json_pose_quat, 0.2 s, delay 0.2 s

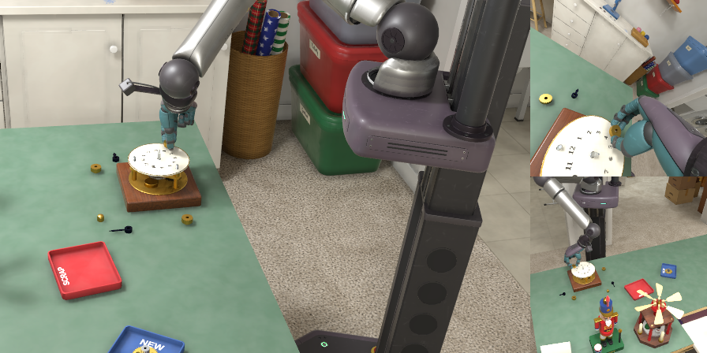R 515 -58 98, 0 0 -100, 17 -99 0, 14, tips 11 32 124, 24 60 126, 6 61 125, -10 43 56, -22 42 51. Base. Camera 259 1417 977, 2 -84 -54, -99 -9 11
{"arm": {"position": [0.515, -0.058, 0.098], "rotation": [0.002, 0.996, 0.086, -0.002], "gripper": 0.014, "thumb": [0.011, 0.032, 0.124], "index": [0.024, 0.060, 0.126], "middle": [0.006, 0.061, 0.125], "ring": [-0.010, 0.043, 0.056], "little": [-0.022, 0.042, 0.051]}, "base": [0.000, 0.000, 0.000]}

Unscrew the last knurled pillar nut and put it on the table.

{"arm": {"position": [0.516, -0.058, 0.099], "rotation": [-0.001, 0.828, 0.561, 0.000], "gripper": 0.000, "thumb": [0.018, 0.048, 0.118], "index": [0.022, 0.050, 0.122], "middle": [0.006, 0.052, 0.121], "ring": [-0.011, 0.043, 0.056], "little": [-0.021, 0.042, 0.051]}}
